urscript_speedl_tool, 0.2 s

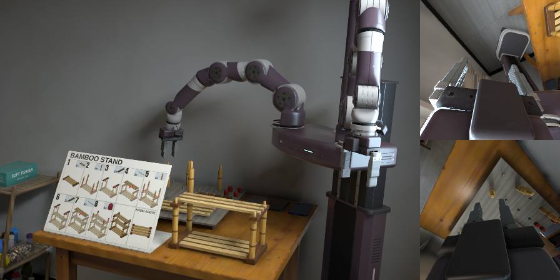R -160 511 2230, -9 98 17, 87 0 50, 40. L 431 362 1396, 0 100 -1, -45 1 89, 94. Base. Camera 695, 1 19 98, 100 -5 0

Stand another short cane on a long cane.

speedl(in_tool([0.074, 0.020, 0.038, -0.04, -0.03, 0.15]), a=5) # right
rq_move(147) # right
speedl(in_tool([0.000, 0.002, -0.001, 0.00, 0.00, 0.00]), a=5) # left
rq_move(0) # left
set_base([0.000, 0.000, 0.00])
